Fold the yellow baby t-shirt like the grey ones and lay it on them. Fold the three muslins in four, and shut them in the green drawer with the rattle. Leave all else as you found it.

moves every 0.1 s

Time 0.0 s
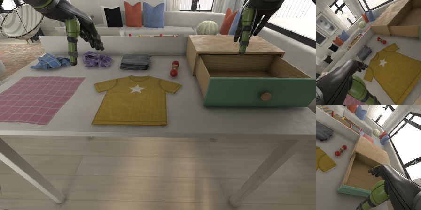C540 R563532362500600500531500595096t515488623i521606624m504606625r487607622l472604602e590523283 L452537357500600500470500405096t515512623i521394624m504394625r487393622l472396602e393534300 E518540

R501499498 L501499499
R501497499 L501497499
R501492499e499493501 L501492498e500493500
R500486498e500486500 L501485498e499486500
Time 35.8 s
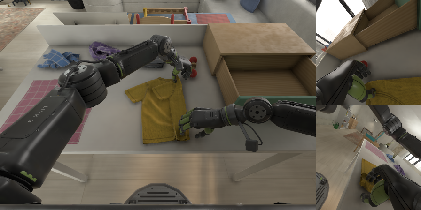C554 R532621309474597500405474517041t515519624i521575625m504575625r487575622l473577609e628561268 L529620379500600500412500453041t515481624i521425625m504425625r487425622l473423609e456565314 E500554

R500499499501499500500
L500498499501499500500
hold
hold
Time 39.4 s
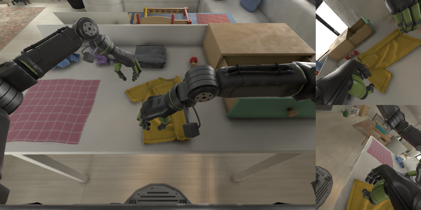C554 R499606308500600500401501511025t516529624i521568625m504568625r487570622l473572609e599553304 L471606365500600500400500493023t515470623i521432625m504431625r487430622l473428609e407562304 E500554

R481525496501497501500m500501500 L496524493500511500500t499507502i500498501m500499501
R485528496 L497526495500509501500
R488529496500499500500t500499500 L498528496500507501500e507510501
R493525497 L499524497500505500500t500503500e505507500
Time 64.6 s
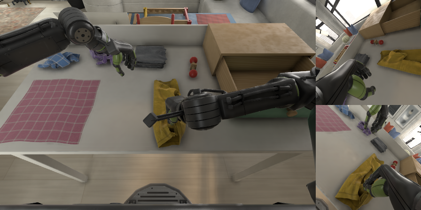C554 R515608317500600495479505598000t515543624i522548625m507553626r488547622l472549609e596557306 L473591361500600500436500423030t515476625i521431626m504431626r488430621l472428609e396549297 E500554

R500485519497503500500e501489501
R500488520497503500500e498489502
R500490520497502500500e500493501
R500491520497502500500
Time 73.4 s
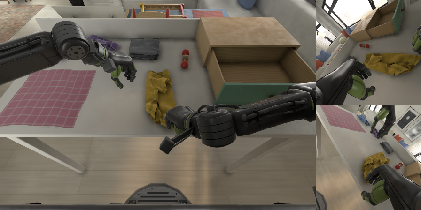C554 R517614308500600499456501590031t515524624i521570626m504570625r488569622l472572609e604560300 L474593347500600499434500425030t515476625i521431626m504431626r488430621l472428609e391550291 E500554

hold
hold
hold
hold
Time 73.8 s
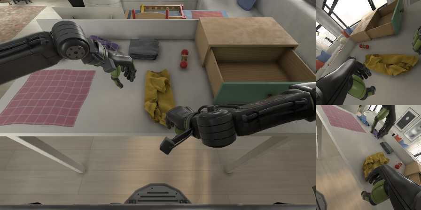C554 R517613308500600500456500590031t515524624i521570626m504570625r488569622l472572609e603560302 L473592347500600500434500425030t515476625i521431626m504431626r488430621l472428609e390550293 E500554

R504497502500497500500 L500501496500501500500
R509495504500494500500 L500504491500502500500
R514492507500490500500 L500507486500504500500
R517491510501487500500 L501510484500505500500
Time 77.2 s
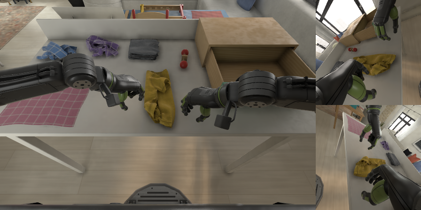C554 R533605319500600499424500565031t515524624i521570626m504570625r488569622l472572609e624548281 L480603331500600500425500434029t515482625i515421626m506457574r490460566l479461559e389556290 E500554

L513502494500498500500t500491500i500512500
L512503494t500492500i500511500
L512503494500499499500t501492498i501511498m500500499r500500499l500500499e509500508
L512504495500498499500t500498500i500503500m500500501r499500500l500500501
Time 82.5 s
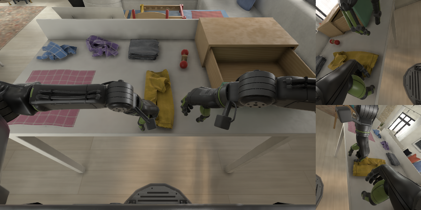C554 R533605319500600499424500565031t515524624i521570626m504570625r488569622l472572609e624548281 L491623319485598485431479431014t515473624i514432626m506456574r490460566l479461560e405566302 E500554

L491500494
L492500494
L492501494
L491501494
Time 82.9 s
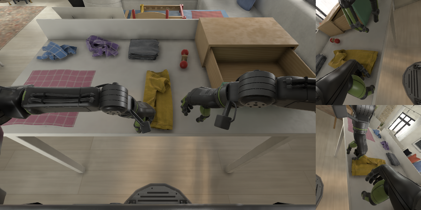C554 R533605319500600500424500565031t515524624i521570626m504570625r488569622l472572609e624548281 L488623317485598485431479431014t515473624i515433626m506456574r490460566l479461560e402566300 E500554

L491501494i500501499
L492501495
L495500496
hold
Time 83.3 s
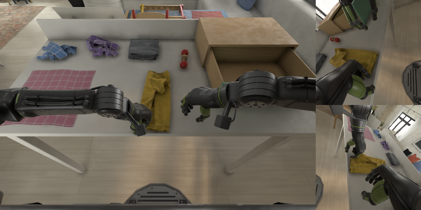C554 R533605319500600499424500565031t515524624i521570626m504570625r488569622l472572609e624548281 L486623315485598485431479431013t515473624i515434625m506456574r490460566l479461560e399566298 E500554

hold
Li500500501
hold
L499498499501500500500
L498493499502501499500i500499500
L498485499502502497500
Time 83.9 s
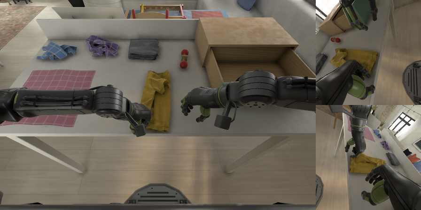C554 R533605319500600499424500565031t515524624i521570626m504570625r488569622l472572609e624548281 L485622315485598487430480431013t515473624i515434626m506456574r490460566l479461560e399565298 E500554

L496477499504503495500
L494473500505504494500
L491476500504505495500
L488481501504507496500
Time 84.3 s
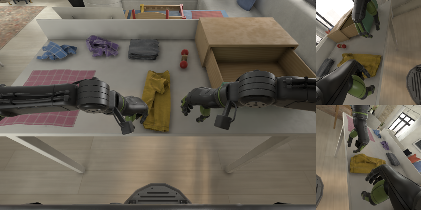C554 R533605319500600500424500565031t515524624i521570626m504570625r488569622l472572609e624548281 L483612316492599493425489434013t515473624i515434625m506456574r490460566l479461560e392561293 E500554

L483485503503508496500
L478486505502508496500
L472488507502508497500
L469491508503508497500
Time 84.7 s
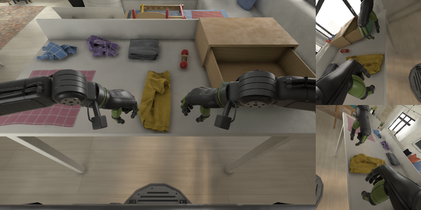C554 R533605319500600499424500565031t515524624i521570626m504570625r488569622l472572609e624548281 L474607318497600498417496444013t515473624i515434625m506456574r490460566l479461560e383557283 E500554

L472495508502506497500
L478497505501505498500
L488499503501503499500
hold
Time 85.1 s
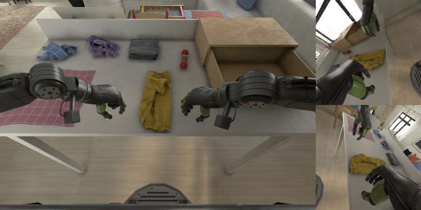C554 R533605319500600500424500565031t515524624i521570626m504570625r488569622l472572609e624548281 L465605321500600500413500450013t515473624i515434625m506456574r490460566l479461560e377555274 E500554

hold
hold
hold
L508499502500501500500t500502500i500498500
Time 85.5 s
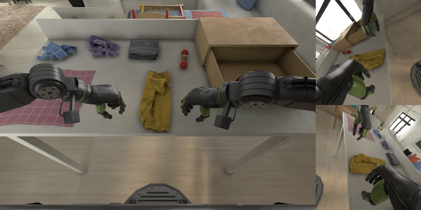C554 R533605319500600499424500565031t515524624i521570626m504570625r488569622l472572609e624548281 L465606321500600501413500450013t515473624i515434625m506456574r490460566l479461560e377555274 E500554

L517500507500502500500
L525502512500503500500e519502529
L530504514500504500500
L529506513500504501500
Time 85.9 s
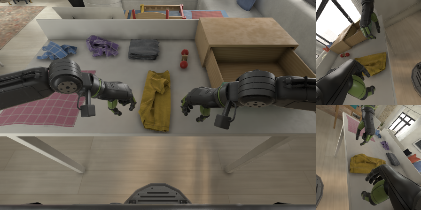C554 R533605319500600500424500565031t515524624i521570626m504570625r488569622l472572609e624548281 L473606325500600500412500453016t515475624i515432625m506456574r490460566l479461560e384556285 E500554

L525508511500504501500
L520511509500504500500
L515513507500504499500
L511518505501503499500
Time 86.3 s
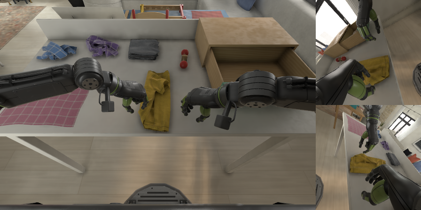C554 R533605319500600499424500565031t515524624i521570626m504570625r488569622l472572609e624548281 L483611330499600499409499459016t515475624i515432625m506456574r490460566l479461560e392560293 E500554

L509523504501503500500
L506523502
L503518501500501500500
L501510499
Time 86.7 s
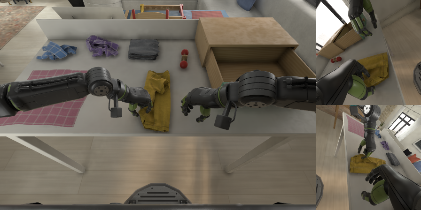C554 R533605319500600500424500565031t515524624i521570626m504570625r488569622l472572609e624548281 L487621332499600500407499462016t515475624i515432625m506456574r490460566l479461560e395565295 E500554

L500502499
hold
hold
L499501499
L499506500
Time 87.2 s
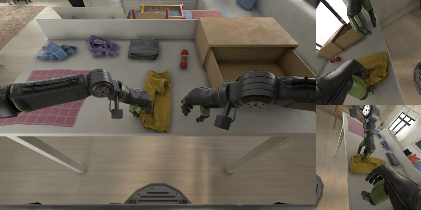C554 R533605319500600500424500565031t515524624i521570626m504570625r488569622l472572609e624548281 L487622332500600500407500462016t515475624i515432625m506456574r490460566l479461560e395565295 E500554

L499507500
L499505499
L498503499i499499500
L498502499
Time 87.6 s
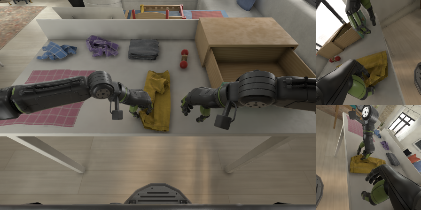C554 R533605319500600500424500565031t515524624i521570626m504570625r488569622l472572609e624548281 L487624333500600500407500462016t515475624i515432625m506456574r490460566l479461560e395566295 E500554

hold
hold
hold
L499501499i499498501
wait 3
Lt500495500i500505500
hold
Lt500495500i500506500
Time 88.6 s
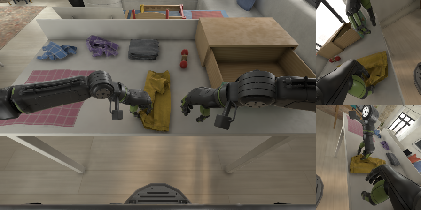C554 R533605319500600500424500565031t515524624i521570626m504570625r488569622l472572609e624548281 L487624333500600500407500462011t515471624i515434626m506456574r490460566l479461560e395566295 E500554

Lt500496500i501506500
L498502499t500496500i501507500
Lt500496500i501507500
Lt500496500i501508499
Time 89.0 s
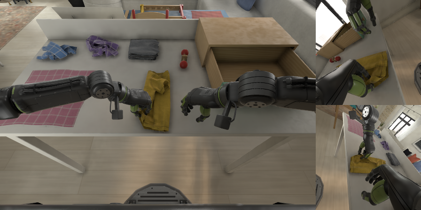C554 R533605319500600500424500565031t515524624i521570626m504570625r488569622l472572609e624548281 L487624333500600500407500462004t515467624i516440626m506456574r490460566l479461560e395566295 E500554

Lt500496500i501508499
L498502498t500495500i501508499
Lt500495500i500502500
Lt500494499i500501499
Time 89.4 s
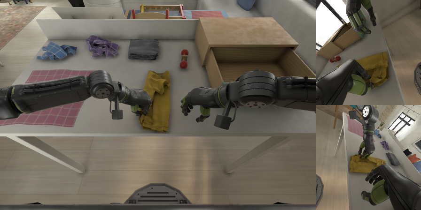C554 R533605319500600500424500565031t515524624i521570626m504570625r488569622l472572609e624548281 L487623333500600500407500462000t515465625i516444627m506456574r490460566l479461560e395566295 E500554

Lt500492499
Lt500492499
Lt500493499
Lt501495499i501504499
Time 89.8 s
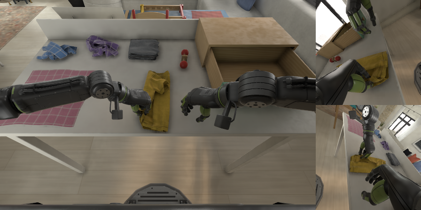C554 R533605319500600500424500565031t515524624i521570626m504570625r488569622l472572609e624548281 L487623333500600500407500462000t515460625i516442626m506456574r490460566l479461560e395566295 E500554

L499501499t503481492i504521492m500500498r500500499l500500499
Lt505466482i508535481m500500497r500500497l501500497
L499502498t506456472i508544470m500500497
Lm500500497r500500497l501500497
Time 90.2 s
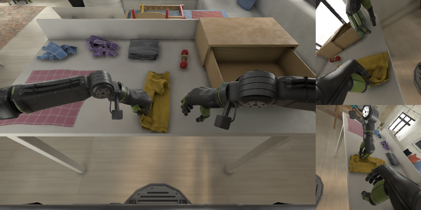C554 R533605319500600500424500565031t515524624i521570626m504570625r488569622l472572609e624548281 L487624333500600500407500462000t514458625i516444626m506456571r490460563l479461557e395566295 E500554

Lm500500497r500500497
Lm500500497r500500497l500500498
Lm500500497r500500497l500500498
Lm500500497r500500497l500499498
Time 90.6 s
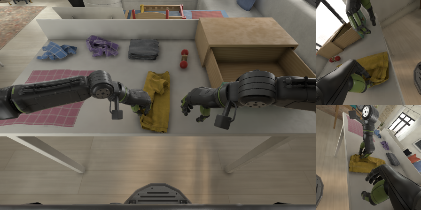C554 R533605319500600500424500565031t515524624i521570626m504570625r488569622l472572609e624548281 L487624333500600500407500462000t514458624i516443626m506456568r490460560l479461554e395566295 E500554

Lm500500497l500499498
Lm500500497r500499498l500499498
Lm500500497l500499498
Lm500499498r500499499
Lm500499498r499499499l500499499
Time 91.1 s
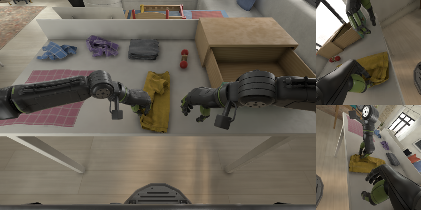C554 R533605319500600500424500565031t515524624i521570626m504570625r488569622l472572609e624548281 L487624333500600500407500462000t514458624i516443626m506455563r490459557l478459551e395566295 E500554

hold
Lr500498499
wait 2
L498498500
L496495500r499499500
L495489499
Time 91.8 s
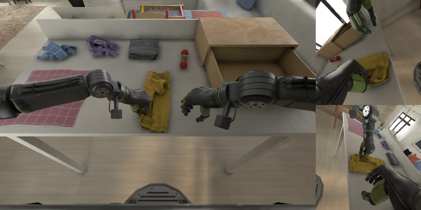C554 R533605319500600499424500565031t515524624i521570626m504570625r488569622l472572609e624548281 L486623333500600500407500462000t514458624i516443626m506455562r490457556l478458551e395566294 E500554

L495484499
L496482499
L497482499
L498482499
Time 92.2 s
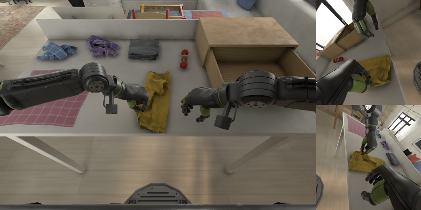C554 R533605319500600500424500565031t515524624i521570626m504570625r488569622l472572609e624548281 L484617333500600500407500462000t514458624i516443626m506455562r490457556l478458551e393563293 E500554

L499482499
L499482499
L499483499
L499485499
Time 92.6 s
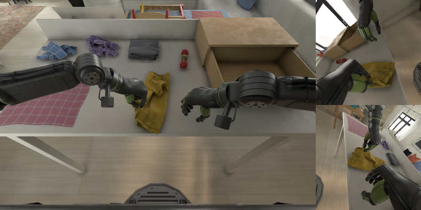C554 R533605319500600499424500565031t515524624i521570626m504570625r488569622l472572609e624548281 L484610333500600500407500462000t514458624i516443626m506455562r490457556l478458551e392559293 E500554

L499489499
L500494499
hold
hold
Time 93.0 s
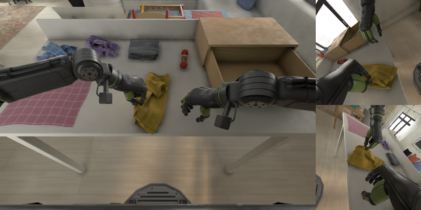C554 R533605319500600499424500565031t515524624i521570626m504570625r488569622l472572609e624548281 L484606333500600500407499462000t514458624i516443626m506455562r490457556l478458551e392558294 E500554

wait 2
L501503500
L502507500
L504512500
L506516501
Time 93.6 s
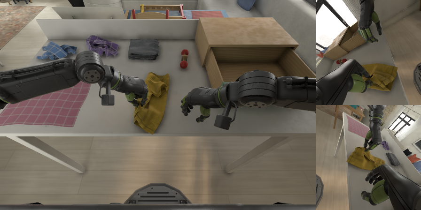C554 R533605319500600500424500565031t515524624i521570626m504570625r488569622l472572609e624548281 L485609333500600500407499462000t514458624i516443626m506455562r490457556l478458551e393560294 E500554

L506518501
L506517501
L508516501e507506505
L508515501e507505505
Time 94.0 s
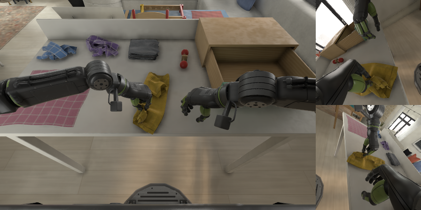C554 R533605319500600499424500565031t515524624i521570626m504570625r488569622l472572609e624548281 L488617334500600499407499462000t514458624i516443626m506455562r490457556l478458551e396563296 E500554

L507512500
L505509499
hold
L501501499
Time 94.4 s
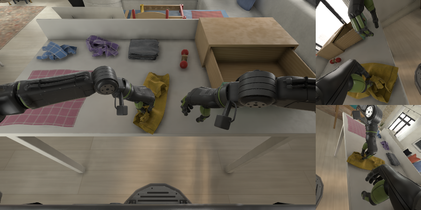C554 R533605319500600500424500565031t515524624i521570626m504570625r488569622l472572609e624548281 L490621334499600500407499462000t514458624i516443626m506455562r490457556l478458551e398565297 E500554

L500499499
hold
hold
L503497499t508458473i510544471
L505495499t505470483i506533481m500500502r500501502l500501501
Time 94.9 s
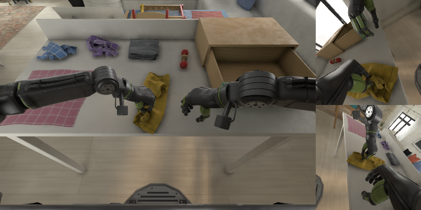C554 R533605319500600499424500565031t515524624i521570626m504570625r488569622l472572609e624548281 L490621334499600500407499462000t514458624i516443626m506455562r490457556l478458551e398566297 E500554

Lt502495496i502509495m500502507r500501503l501501503
Lt501514500i499491499m500501510r500502508l501503506
Lt501517501i498487500r500502507l501502507
Lt501518501i498485501m500500505
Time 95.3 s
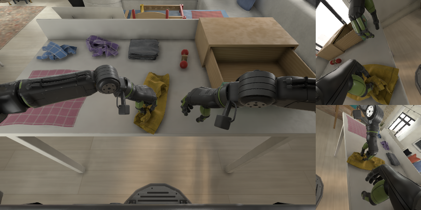C554 R533605319500600499424500565031t515524624i521570626m504570625r488569622l472572609e624548281 L492620334499600500407499462001t515465624i516440624m506456571r490459562l479461556e399565298 E500554

Lt500508500i499494500m500500502r500500502
Lt500501500i500499500r500500502
hold
Lt500497500
Lt500493499i500505499m500500499r500500499
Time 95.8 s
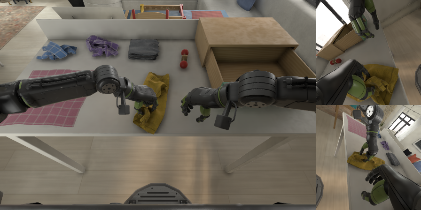C554 R533605319500600499424500565031t515524624i521570626m504570625r488569622l472572609e624548281 L492620334500600500407499462017t515476625i515431625m506456574r490460566l479461559e399565298 E500554

L500499499t500489498i501508498m500500497r500500497l501500497
Lt500492498
Lt500497500i500502500m500500497r500500497
Lt500501501i500499501m500500497r500500497l500500498
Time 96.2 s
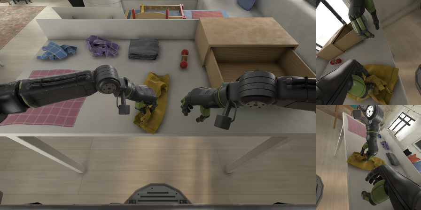C554 R533605319500600499424500565031t515524624i521570626m504570625r488569622l472572609e624548281 L492620334499600500407499462004t516466623i516438624m506456571r490460563l479461557e399565298 E500554

L500498499t500503501i499497501m500500497l500499498
L499491499t500501500i500499500m500500499r500499499l500499499
L499483499m500500501l500499501
L498475498500499500500t499507501i499496501m500500502r500500502l500500502
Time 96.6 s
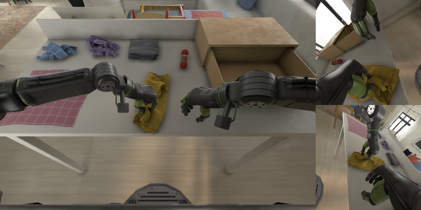C554 R533605319500600499424500565031t515524624i521570626m504570625r488569622l472572609e624548281 L491617334499600500407499462007t515468624i516436624m507456569r490459561l479460555e399564298 E500554

L497470497501498499500t500507501m500500502
L494476496501496499500m500500502r500500502l500500502
L492485495500495500500t500502500m500500502r500500502
L487492493499495500500m500500502r500500502l500500502
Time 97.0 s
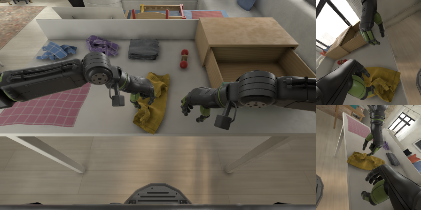C554 R533605319500600500424500565031t515524624i521570626m504570625r488569622l472572609e624548281 L489607333500600501409500458015t515474624i515432626m507456571r490459564l478460558e396560297 E500554

L483495490500495500500m500500502r500500502
L477496487500494500500m500500502
L472496485500494500500m500500502
L467497483500494500500l501501501e473492470
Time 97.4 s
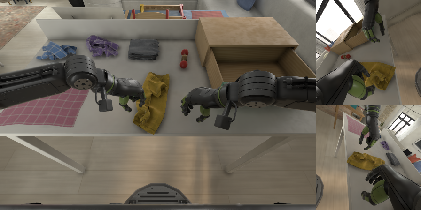C554 R533605319500600499424500565031t515524624i521570626m504570625r488569622l472572609e624548281 L480606328500600500413501450015t515474624i515432626m507457573r490459566l478460559e387558289 E500554

L464498482500494500500
L468498484500495500500
L476499487499496501500
L487499492
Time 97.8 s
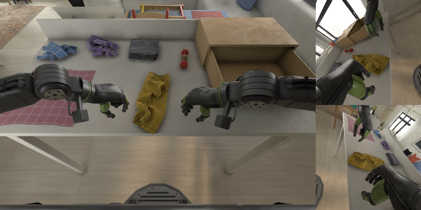C554 R533605319500600500424500565031t515524624i521570626m504570625r488569622l472572609e624548281 L468605323500600501417501444015t515475624i515432626m507457574r490459566l479461560e378555275 E500554

hold
hold
hold
R500496503t500497500i500502500m500502500r500503500l500502500 L502500501499497498500
